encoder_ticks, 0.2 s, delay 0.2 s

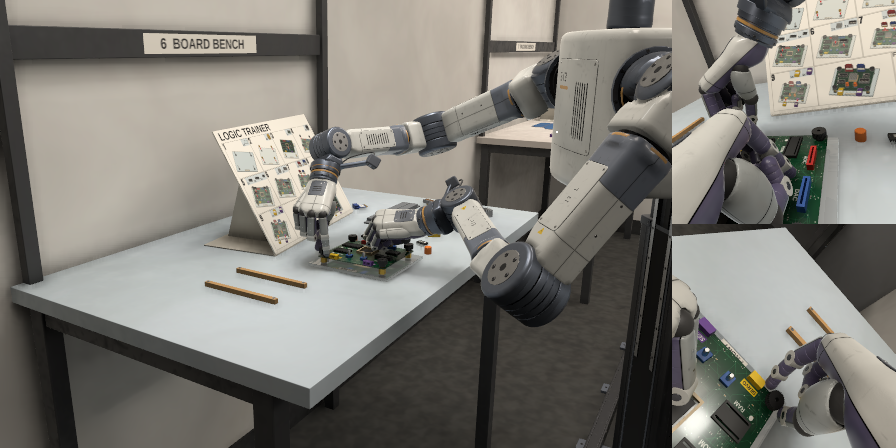R joints 55 42 -62 88 87 -61 -37, 568 -145 41, 0 0 -100, 32 95 1, 1, tips 3 37 124, 29 60 126, 7 45 69, -9 41 62, -22 39 56. L joints 38 8 -84 104 -20 -67 98, 450 -180 30, 31 -51 -80, -92 5 -39, 0, tips 21 -44 81, 17 -51 125, 6 -44 74, -10 -40 66, -22 -39 59. Torso joints 674. Base. Camera 573 1091 433, -3 -96 -27, -100 3 0
2679,2531,1337,3054,3034,1359,1628,1,3,37,124,29,60,126,7,45,69,-9,41,62,-22,39,56,2479,2143,1094,3233,1815,1286,3167,0,21,-44,81,17,-51,125,6,-44,74,-10,-40,66,-22,-39,59,674,0,0,2048

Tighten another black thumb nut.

2678,2529,1337,3047,3039,1356,1620,0,12,43,124,23,49,123,7,45,69,-9,41,62,-22,39,56,2476,2140,1091,3208,1823,1294,3169,0,21,-44,81,16,-55,125,6,-44,74,-10,-40,66,-22,-39,59,673,0,0,2048
